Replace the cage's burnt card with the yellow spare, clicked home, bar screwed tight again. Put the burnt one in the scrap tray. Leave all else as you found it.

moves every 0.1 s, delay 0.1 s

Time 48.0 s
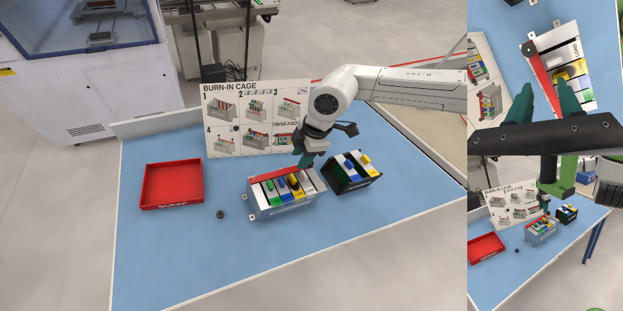C553 R557617330500600500491500400040e622537283

R524521510500535500500
R512525505500522499500
R504523502500510499500
R501519500501503500500
R500512500
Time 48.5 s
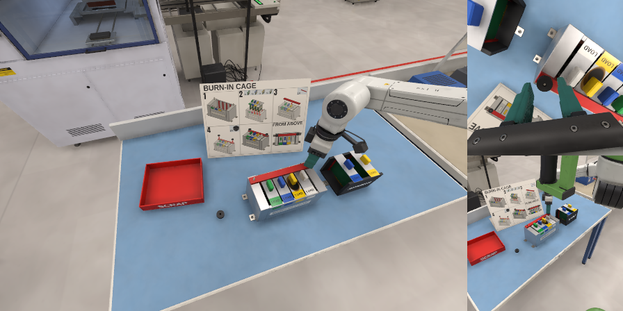C553 R566628334500600499448499415040e623544281

R500505500500500500500
hold
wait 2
R500500499
R500502499
hold
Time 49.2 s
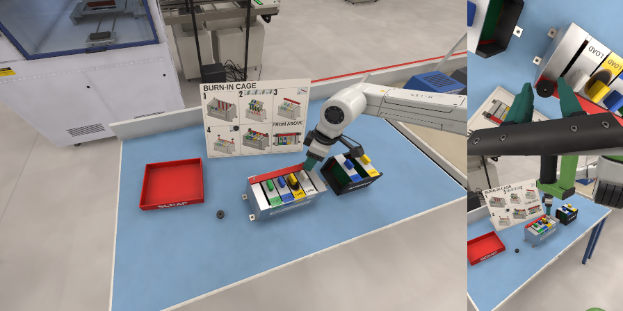C553 R566631334500600500448500415040e623545281

hold
hold
R500500500500500500475
hold
hold
hold
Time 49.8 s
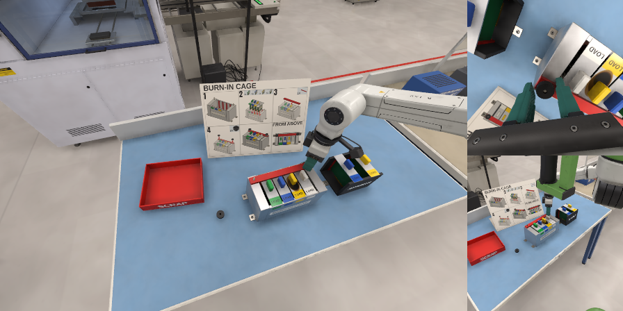C553 R566631334500600500448500415027e623545281

hold
hold
R500499500500489500500
R500499500500466500500
R499499500500447500500
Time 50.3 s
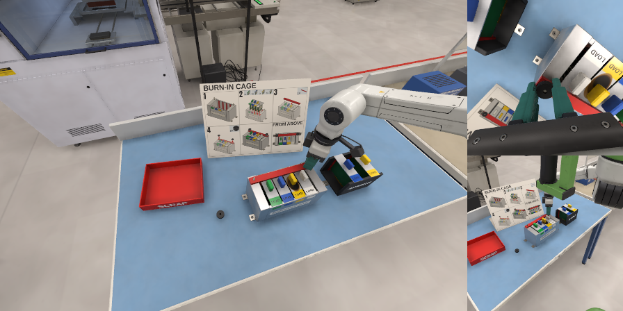C553 R566631334500600500467500405026e623544281

R499499500500440500500
R499499500500439500500
R500499500500439500500
R500499500500440500500
R500499500500440500500e500498500
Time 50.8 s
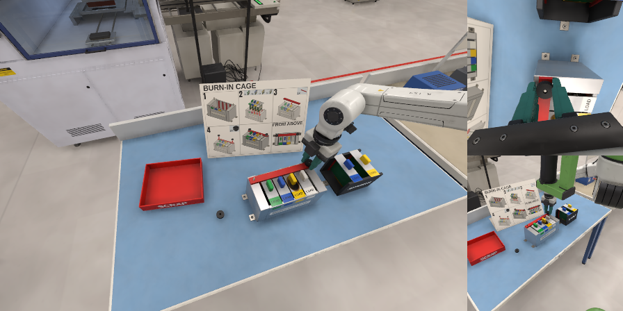C553 R566631334500600500570500429026e622541283

R500499499500439500500
R500499499500439500500
R500499499500440500500
R500499499500440500500
R500499499500439500500
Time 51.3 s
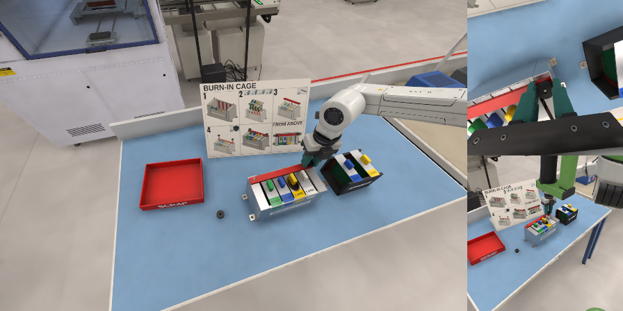C553 R566631334500600500595500532026e622539284

R500499499500439500500
R500499499500440500500
R500499500500440500500
R500499500500439500500
R500499500500439500500
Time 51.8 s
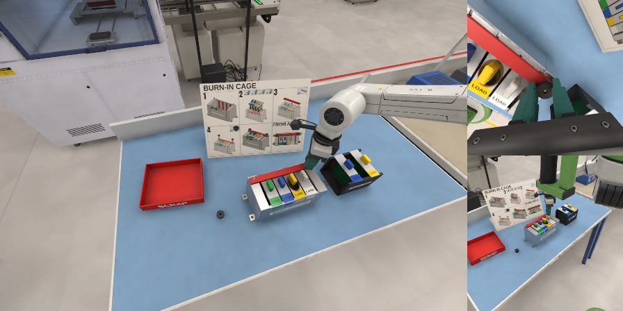C553 R566631334500600500513500599026e621537284

R500499500500440500500e500500500
R500499500500440500500
R500499500500439500500
R500499500500439500500
R500499500500440500500
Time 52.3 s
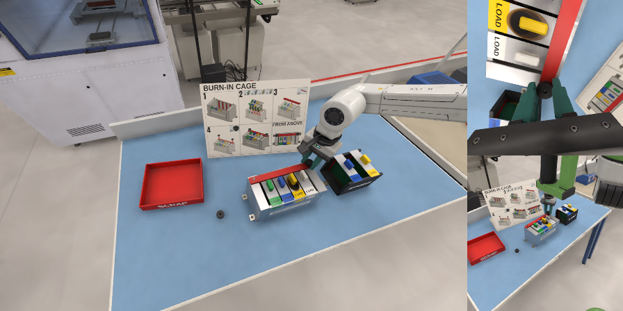C553 R566631334500600500416500555026e621536285

R500499500500440500500
R500499500500450500500
R500499500500474500500
hold
R500499500500499500500
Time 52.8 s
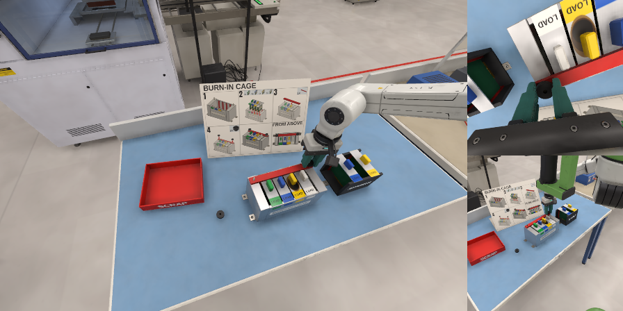C553 R566631334500600500400500491026e621535285

hold
hold
R500499500500500500510
R500499500500500500509
hold
hold
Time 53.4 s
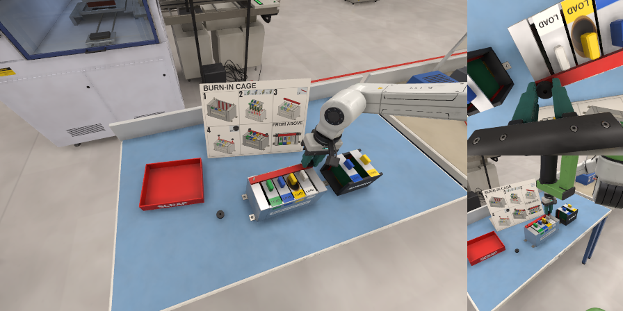C553 R566631334500600500400500490030e621535285

hold
R500500500
R500500500500511500500
R500500500500535500500
R500500500500553500500e501503499
R500500499500559500500
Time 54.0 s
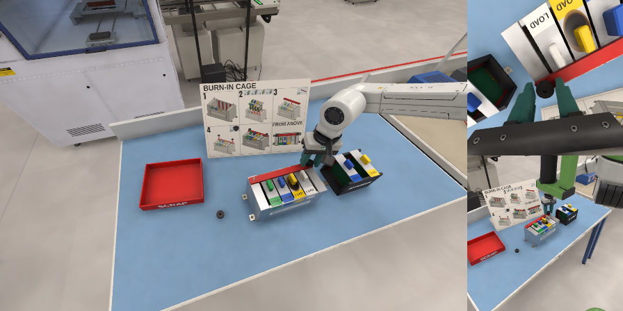C553 R566631334500600500403500524035e621536285

R500499499500560500500
R500499500500561500500
R500500500500561500500e500504499
R500500500500560500500
R500500500500560500500
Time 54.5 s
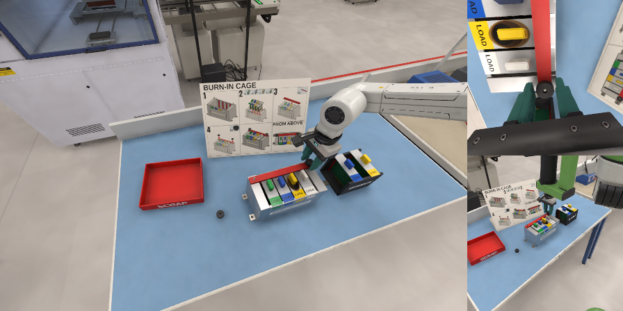C553 R566631334500600500478500598035e621536284

R500500500500561500500
R500499500500561500500
R500499500500560500500e501505498
R500500499500560500500
R500500499500560500500
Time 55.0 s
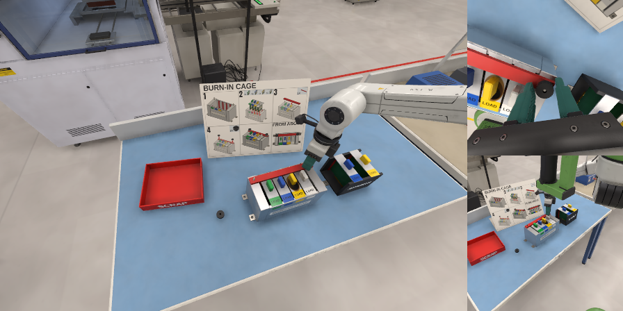C553 R566631334500600500578500562035e622539284

R500499500500560500500
R500499500500561500500
R500500500500561500500
R500500500500560500500
R500500500500560500500e501506498
